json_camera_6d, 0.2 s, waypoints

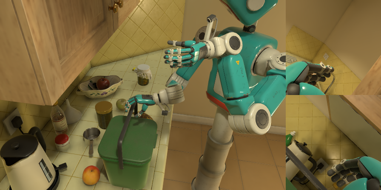R -39 62 787, -61 72 33, -79 -54 -29, 30, tips 10 11 82, 14 51 83, 3 50 83, -8 50 80, -19 46 72. L 63 -111 528, -98 -12 13, 17 -53 83, 63, tips 10 8 81, 14 -69 82, 3 -70 83, -8 -70 80, -19 -69 68. Camera 1716, 0 -81 -58
{"right": {"position": [-0.039, 0.062, 0.787], "rotation": [0.034, 0.438, -0.898, -0.792, -0.536, -0.291], "gripper": 0.030, "thumb": [0.010, 0.011, 0.082], "index": [0.014, 0.051, 0.083], "middle": [0.003, 0.050, 0.083], "ring": [-0.008, 0.050, 0.080], "little": [-0.019, 0.046, 0.072]}, "left": {"position": [0.063, -0.111, 0.528], "rotation": [0.035, -0.841, -0.540, 0.173, -0.527, 0.832], "gripper": 0.063, "thumb": [0.010, 0.008, 0.081], "index": [0.014, -0.069, 0.082], "middle": [0.003, -0.070, 0.083], "ring": [-0.008, -0.070, 0.080], "little": [-0.019, -0.069, 0.068]}}

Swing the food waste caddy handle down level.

{"right": {"position": [-0.045, 0.069, 0.790], "rotation": [0.035, 0.438, -0.898, -0.792, -0.536, -0.292], "gripper": 0.022, "thumb": [0.010, 0.015, 0.082], "index": [0.014, 0.046, 0.083], "middle": [0.003, 0.045, 0.083], "ring": [-0.008, 0.045, 0.080], "little": [-0.019, 0.041, 0.072]}, "left": {"position": [0.062, -0.111, 0.528], "rotation": [0.036, -0.841, -0.540, 0.173, -0.527, 0.832], "gripper": 0.063, "thumb": [0.010, 0.008, 0.081], "index": [0.014, -0.069, 0.082], "middle": [0.003, -0.070, 0.083], "ring": [-0.008, -0.070, 0.080], "little": [-0.019, -0.069, 0.068]}}
